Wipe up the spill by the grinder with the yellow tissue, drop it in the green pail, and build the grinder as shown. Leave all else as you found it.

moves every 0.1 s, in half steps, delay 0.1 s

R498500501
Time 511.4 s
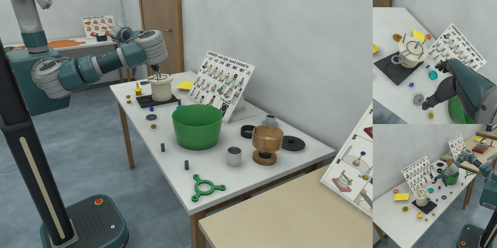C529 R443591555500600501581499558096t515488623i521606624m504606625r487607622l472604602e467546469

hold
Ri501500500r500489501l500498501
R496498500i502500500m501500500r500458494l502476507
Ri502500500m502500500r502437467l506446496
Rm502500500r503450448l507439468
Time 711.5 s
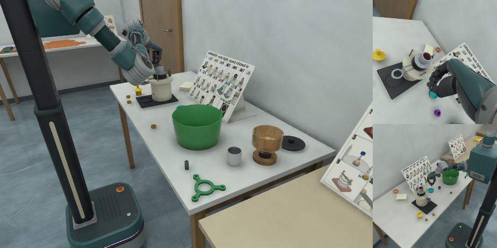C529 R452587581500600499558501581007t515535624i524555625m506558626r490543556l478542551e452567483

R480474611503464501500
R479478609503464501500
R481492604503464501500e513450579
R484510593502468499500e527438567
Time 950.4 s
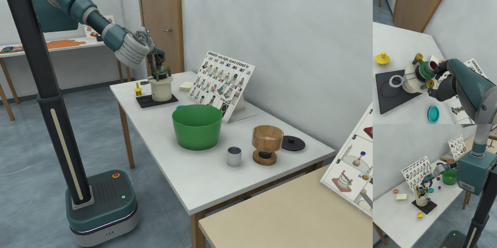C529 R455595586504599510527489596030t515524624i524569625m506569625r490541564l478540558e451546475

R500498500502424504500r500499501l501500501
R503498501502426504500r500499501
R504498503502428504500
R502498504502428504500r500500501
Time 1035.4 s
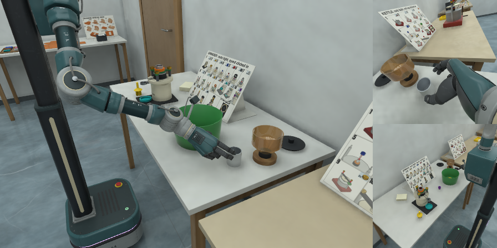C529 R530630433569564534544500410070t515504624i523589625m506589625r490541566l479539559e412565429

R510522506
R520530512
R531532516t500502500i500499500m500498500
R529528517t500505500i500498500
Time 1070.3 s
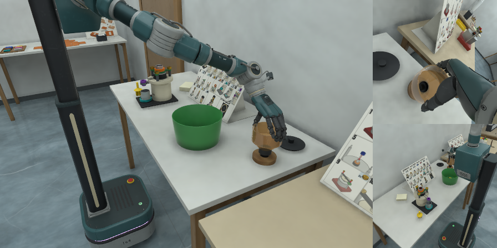C529 R571616446500600500562500422096t516484622i521610622m504605625r487601621l472598606e479534447

R459440574500462500500e476460440
R455454588500462500500e483466457
R454464595501460502500t497520503m501489500
R453466598501460502500
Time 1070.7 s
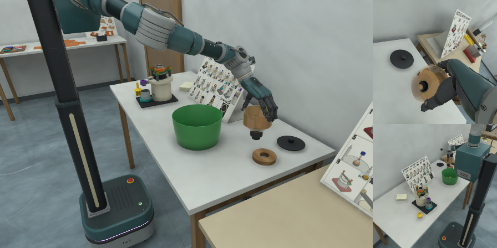C529 R562606463500600500581499442096t517485622i521611622m504606625r487601622l472598606e474526437

R453466598501460502500
R453468598501460502500t495518503m500488501r501495501
R452468596501460502500
R452468596503460501500
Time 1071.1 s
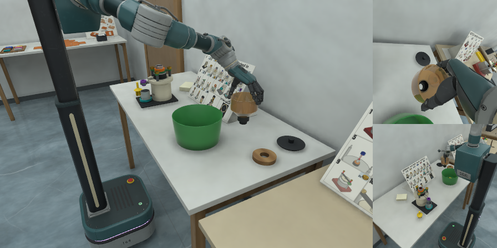C529 R552599483500600499595500468096t516485622i521612622m504606625r487602621l472598606e473524434

R452466596502460499500e506490504
R452466596500460500500
R452468596501460502500
R450470595501462502500
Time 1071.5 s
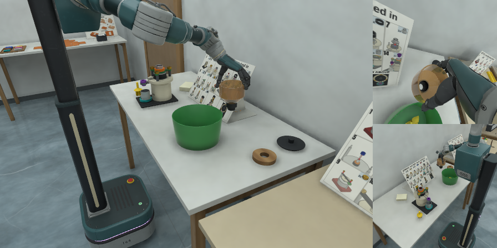C529 R543592504500600500600500497096t516485622i521612622m504606625r487602621l472598606e474523435

R447468594501462502500
R445468591501460502500
R442468590500460500500t495517503i500482506m501488502
R439468587500460500500e518500522
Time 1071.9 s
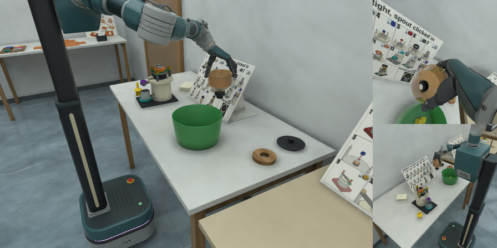C529 R532586523500600499597500525096t515485622i521612622m504606625r488602621l472598606e477525439

R434468587501460502500e520498526
R435468584501462502500e521498528
R432470582501462502500
R429470581500460500500
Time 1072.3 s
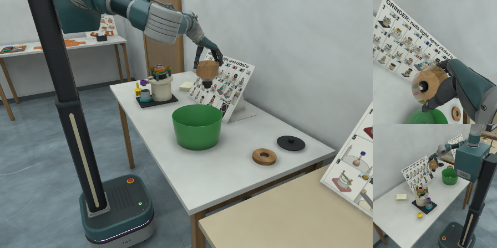C529 R518579540500600500586500551096t514484621i522611622m504606625r488602622l472598606e482525446

R425472578502460499500t498518503m500489501
R423470577503460501500
R423470577501460502500
R424470576500460500500t499517503i498482505e525500554
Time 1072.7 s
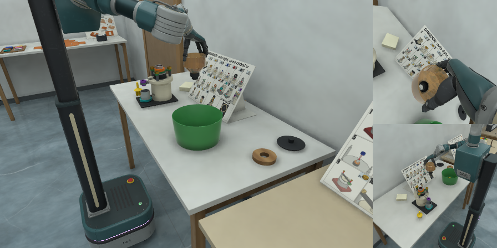C529 R503573557500600500567500574096t514484622i522611622m504606625r488602622l472598606e486527455

R424472576500462500500e525498559
R424470575501462502500e524498564
R422470576501460502500e521500568
R422470576500460500500e520498575
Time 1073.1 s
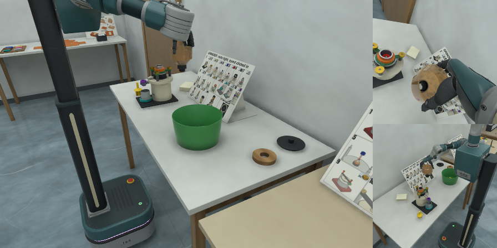C529 R489568570500600500547500589096t516485622i521609622m504606625r488602622l472598606e490527465

R422470576500462500500e517496579
R423470577501462502500e515492582
R424472576501460502500
R424476575500460500500
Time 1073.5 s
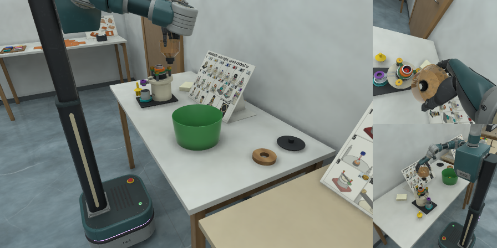C529 R471562588500600500516500599096t516485622i521609622m504606625r488602622l472598606e495525487

R424488572500462500500t496515502i500483505m500487501r501494501
R432504566500466500500
R456524542503476501500
R481536516503488501500
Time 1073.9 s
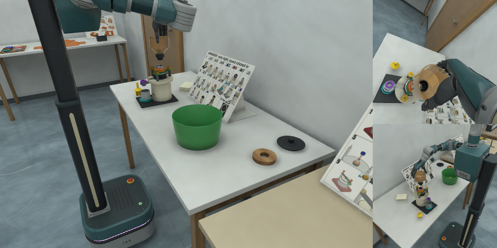C529 R458562602500600500491500600096t516486622i521610622m504606625r488602622l472598606e494526503

R494526501500496500500
R496508497500498500500
hold
R498500501
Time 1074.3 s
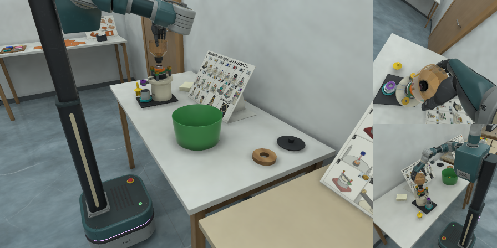C529 R458566601500600500489500599096t516486622i521610622m504606625r488602622l472598606e493528502

hold
R495502498
R491506496
R492508497
R495508498
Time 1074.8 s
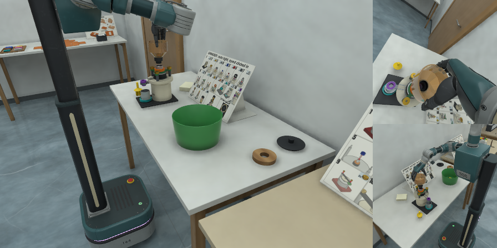C529 R457566601500600500489500599096t516486622i521610622m504606625r488602622l472598606e493529502

R496510500
R496512502
R498512501
R498510501
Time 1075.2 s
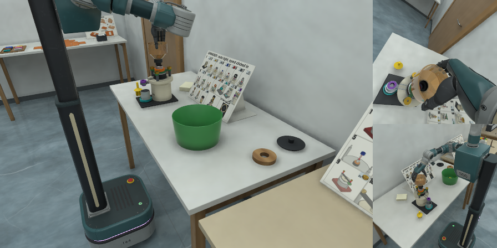C529 R457569601500600500489500599096t516486622i521610622m504606625r488602622l472598606e492530501

R498510501
R496512502t494514502m501486501r501493502
R496512500
R496512500
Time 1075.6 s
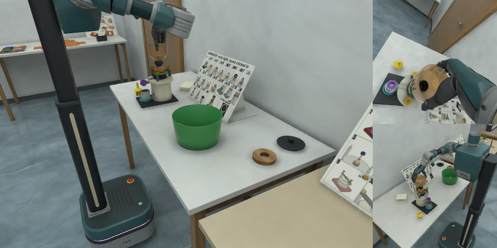C529 R457571601500600500489500599096t515486622i522610622m504606625r488602622l472598606e492532501

Rt496514502r500494501
hold
hold
Rt498515502
hold
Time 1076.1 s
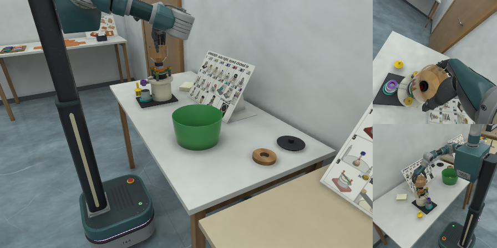C529 R457573601500600500489500599096t514485622i522610622m505606625r488602622l472598606e492532501

R497500499
hold
hold
R496500500
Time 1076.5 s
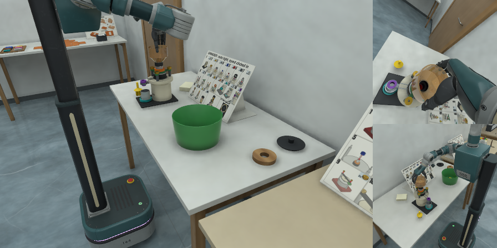C529 R457573601500600500489500599096t516486622i522610622m505606625r488602622l472598606e492532500

hold
Rt497510502i499486504m500490501r501495501
Rt499503501i500495502m500497501r500498500l500501500
Rt500499500i500501500m500501500r500501500
Ri500502499m500502499r500502500
Rt500501500i500501499m500502498r500502500l500502499
Rt500501500i500504498m500503498r500503500l500502499
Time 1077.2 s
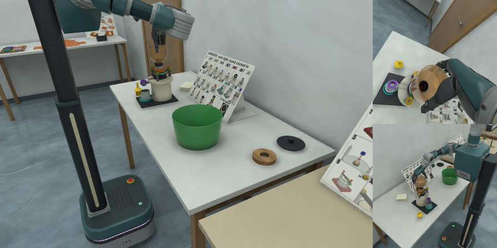C529 R457573601500600500489500599096t516481620i522613621m504608624r488604622l472599605e492532500

Rt502499500i500506496m500506497r500506498l500505497
Rt500492495i499510491m500510494r500510495l500511493
Rt499489493i499511491m500511493r500513492l500515489
Rt497494495i500508493m500506495r500508495l500511492
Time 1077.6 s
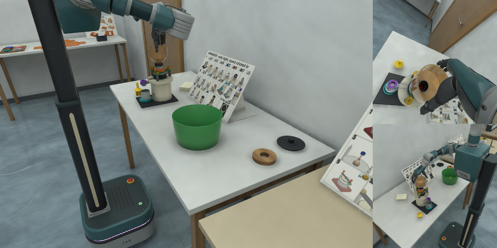C529 R457573601500600500489500599096t516475617i521621615m504618618r488614617l472611598e492532500

Rt499499498i500500499m500501499r500506496
Rt500502501i500495503l499503497
Ri500494504
hold
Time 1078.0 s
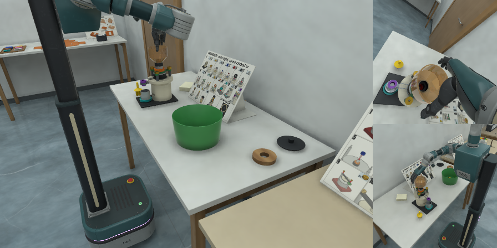C529 R457573601500600500489500599096t515474616i521620615m504619617r488620613l472614595e492532501

R496498502e503492501
hold
R498496501
R498478501
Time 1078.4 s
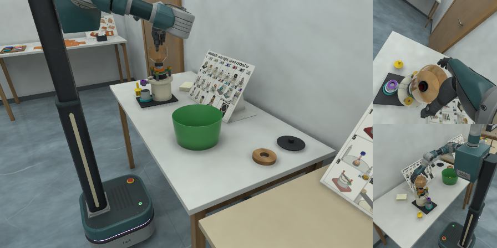C529 R457572601500600500489500599096t515475616i521619616m504619617r488620613l472614595e492531501

R498458501
R496450502
R496454502
R496472500
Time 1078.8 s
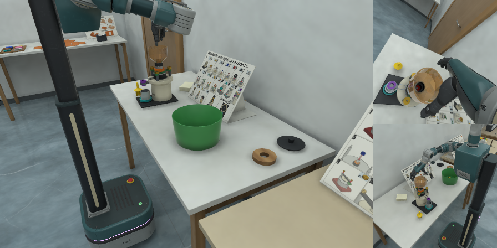C529 R457563601500600500489500599096t515475616i521619616m504619617r488620613l472614595e493527502

hold
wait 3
Rt500503502i501497503m500498502r500491503l499502498
Rt501507504i502491506m501494504r500458504l501481510
Rt500511506m502490506r501427479l504445506
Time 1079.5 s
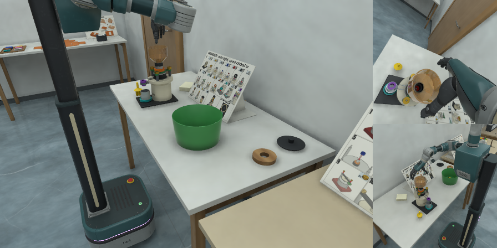C529 R457562601500600500489500599096t515476617i522617618m504618618r488614615l472613596e494526502

Rt502510505i501490505m502490506r502435453l507428479
Ri501494503m501493504l505449455
Rt499503502l503481463
Rr501499491
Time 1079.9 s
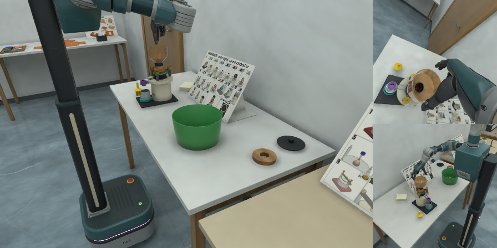C529 R457562600500600500489500599096t517487623i524607624m506607625r489541573l478538570e494526502

hold
Rr500501497l500500498
R492492506t500506501i500491501m500494500r500500498l500501496
R480478513500502500500t500511501i500486501m500488500r500500499
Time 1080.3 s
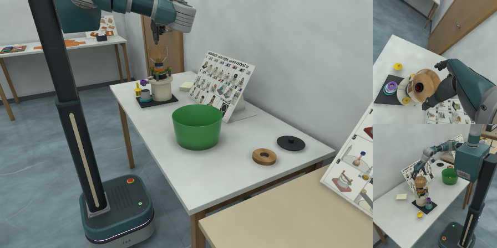C529 R457562601500600500489500599096t515487623i524606624m506607625r490540567l479539563e494526502

R456478524500504500500t500514501i500486500m500488500l500500498
R429494541499506498500t500512501i500489500m500488500
R409512551499506498500i500488500m500488500
R403524556502506499500i500487500m500488500
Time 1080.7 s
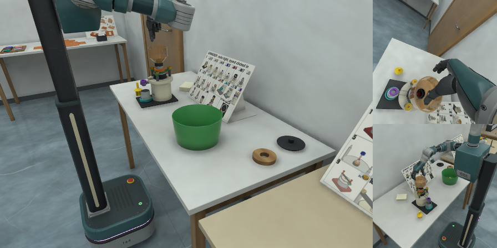C529 R446560607500600500492500600070t515503627i524587625m506591625r490540566l478539560e490527516

R406538552502506499500t500501498i500488500m500488500
R412554547500506500500t500507499i500489500m500488500e452530574
R422572542500506500500t500510500i500495500m500488500
R438588533502508499500t500511500i500496500m500495500
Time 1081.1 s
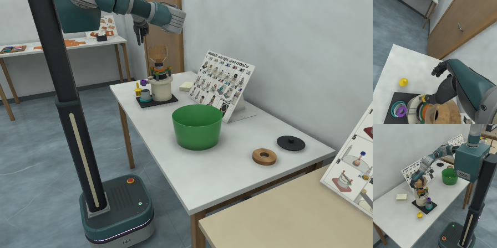C529 R427569618500600499497501600050t515508624i524572625m506575625r490540566l478539560e480533531

R454600524502508499500t500511500m500496500
R467608515502506499500t500507500i500499500m500499500e445584497
R479612508502504499500t500504499i500496499m500495499r500500499e435602474
R487614502500506500500t500501500i500499500m500499500r501500500e432602463
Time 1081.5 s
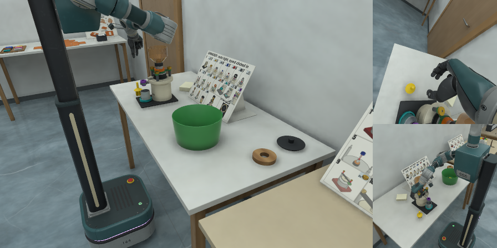C529 R418590623500600500502500600035t515520625i524570625m506570625r490540566l478539560e468550532

R495612498500506500500t500502500r500500501e439582464
R498608496502506499500t501510498i499497499m500497499r500500499l501500499e451562469
R500592496502504499500t500502500i500501500m500501500r499500500l501500500e454550472
R498570496t500503500i500499500m500499500e460540478
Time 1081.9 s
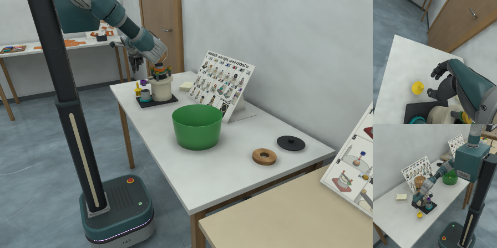C529 R418613623500600500506500600026t515526623i523567625m506567624r490540566l479539559e457564525

R497544499502502499500t499498501i501503501m500502501
hold
Rt500499500i500501500
R499498498500500500500m500501500
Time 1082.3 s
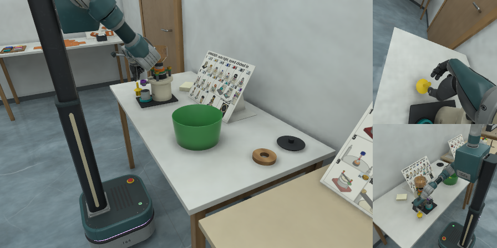C529 R418621623500600500507500600029t515525624i524569625m506569625r490540566l479539559e453567524

R499500498
R500508500
R502520504
R501530502t500501500i500499500m500499500
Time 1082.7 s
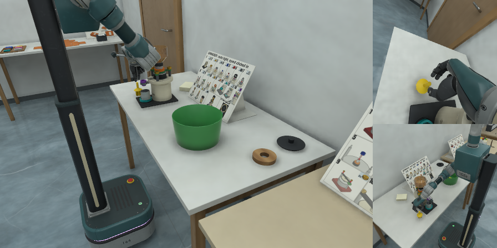C529 R418623623500600500507500600030t515524624i524569625m506569625r490540566l479539559e453568524

R500530500t500504500i500498500m500498500r500500499
R499526498t500501500r501500500
R497520499t500504500i500496500m500495500
R498512501t500503500i500496500m500495500
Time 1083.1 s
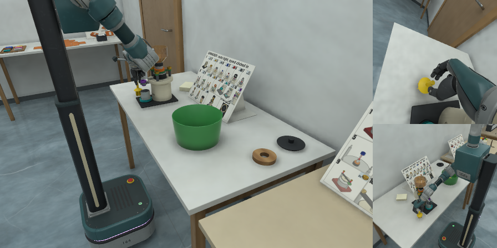C529 R418629623500600500507500600025t515527624i524566625m506567625r490540566l479539559e451569524

R500504500t500504500i500495500m500495500
Rt500503500i500495500m500495500r499500500
Rt500503500i500495500m500495500
Rt500503500i500495500m500495500
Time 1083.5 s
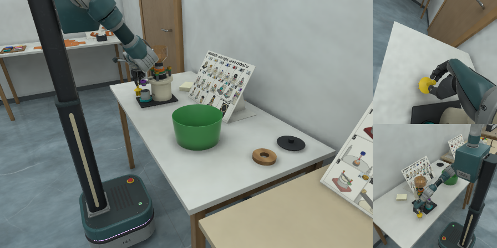C529 R418629624500600500507500600015t515531624i524561625m506561625r490540566l479539560e451569524

Rt500504500i500495500m500495500
Rt500504500i500495500m500495500
Rt500499500i500498500m500495500
Rt500501500m500499500
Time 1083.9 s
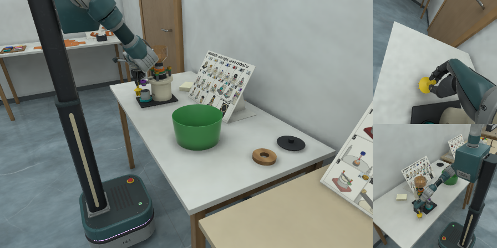C529 R418629624500600500507500600008t515533625i524556626m506555626r490540566l479539560e451569524

Rt500506498i499497498m500499498r500500499l500500499
Rt501512497i499495498m500498498r500500497l500500498
Rt501510497i499496498l501500497
R497500499t501508498i499496499m500497499r500500497
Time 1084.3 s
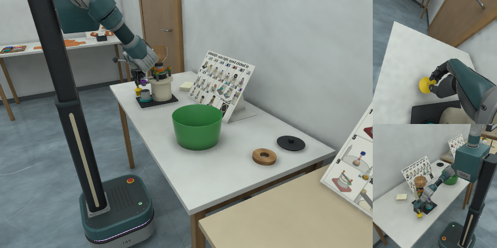C529 R418629624500600500507500600006t515535624i524556625m506555625r490540563l479539557e451569524

R499500498m500496498r500500497l501501497
Ri499495499
Rr500500497l500500498
Rr500501497l500500498
hold
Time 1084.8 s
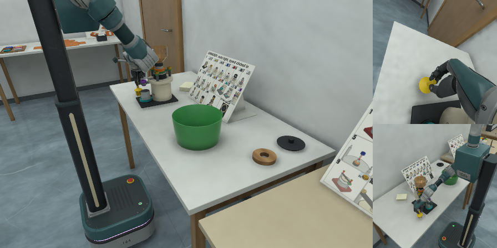C529 R418629623500600500507500600006t515534624i524556626m507555625r490540560l479540554e451569523

R497496499r500501498l500501498
R497480499
R497456499
R498426501t502508498r500501499l500501499e526480507
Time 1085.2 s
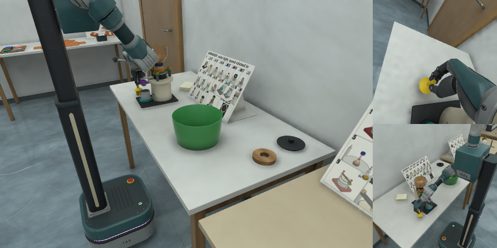C529 R418626623500600500507500600006t515534624i524556626m507555625r490541558l478540552e452568523

R498406501e531474513
R498392501t502509497r500501499l500501499
R498388501t502510497i498494498r500501499
R498386501t502511496m499495498e528462528
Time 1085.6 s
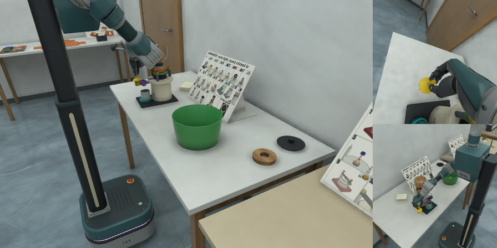C529 R419606623500600500507500600006t515535624i524556626m507555625r490542557l478542551e458563526

R498386501t502511497r499501499e542442539
R500386500i499493497e553422543
R504386498m500496498e560402543
R511386495e566382538
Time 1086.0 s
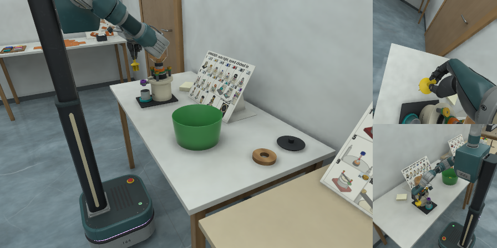C529 R419582623500600501507499600005t515535624i524556626m506554625r490543556l478542551e468548534

R520390487e566372525
R535396476e568368501
R546404468e568366479
R560414458498502501500e564386454
